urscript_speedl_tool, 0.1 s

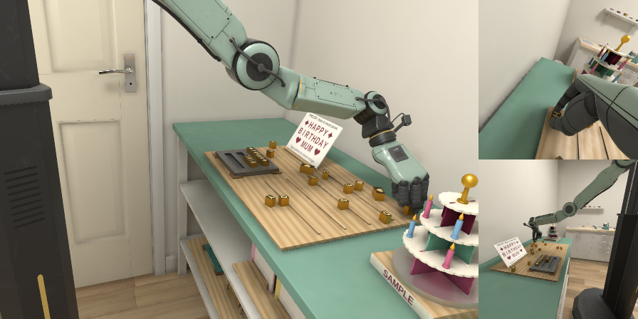R 453 414 785, 28 96 3, 22 -3 -97, 4, tips 19 39 149, 21 71 151, 8 52 90, -13 48 80. Base. Camera 452, 2 38 93, 100 -6 0

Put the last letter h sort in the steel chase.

speedl(in_tool([0.000, 0.000, 0.000, 0.00, 0.00, 0.00]), a=5)
rq_move(255)
set_thumb([0.005, 0.035, -0.010])
set_index([0.009, -0.035, -0.006])
set_middle([0.000, -0.005, -0.015])
set_ring([0.000, 0.000, -0.016])
set_base([0.000, 0.000, 0.00])
